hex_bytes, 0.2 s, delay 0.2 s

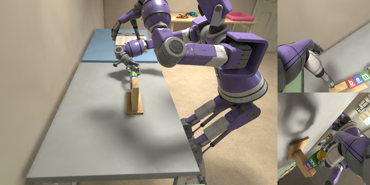R -13 543 1081, 6 0 -100, 91 42 6, 25, tips 14 27 124, 24 68 126, 6 66 125, -10 41 62. L -49 273 930, 0 100 0, 100 0 6, 96, tips 15 12 123, 21 -106 124, 4 -106 125, -13 -107 122. Base. Camera 655, 2 53 85, 100 -4 0

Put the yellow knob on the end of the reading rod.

7FB8047FF7FF8027CBA858057D880080080E80380081E804800800800800800800800800800000800800800800800800800800800800800800800800800
